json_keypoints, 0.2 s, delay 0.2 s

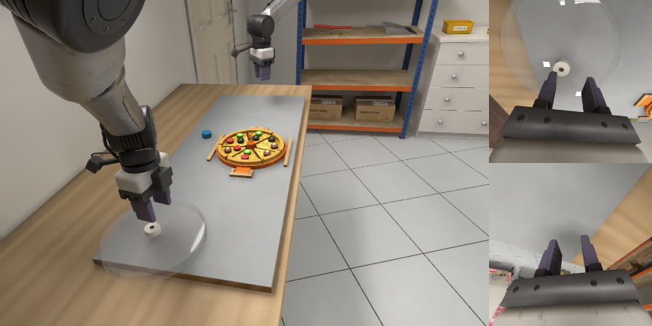R 208 -341 127, 0 0 -100, 64 -77 0, 35. L 260 397 94, 0 0 -100, -10 -99 0, 44. Base. Camera -70 800 495, 26 -80 -54, -96 -27 -6
{"right": {"points": [208.4, -340.8, 246.6, 190.1, -319.4, 126.7, 225.6, -361.6, 126.4]}, "left": {"points": [259.4, 397.2, 214.1, 256.5, 365.3, 94.1, 263.0, 428.8, 94.1]}, "base": [0.0, 0.0, 0.000]}

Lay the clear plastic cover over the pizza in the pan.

{"right": {"points": [208.3, -341.2, 246.4, 190.0, -320.0, 126.5, 225.4, -362.2, 126.3]}, "left": {"points": [262.7, 413.5, 198.4, 260.1, 382.2, 78.3, 266.1, 445.7, 78.5]}}
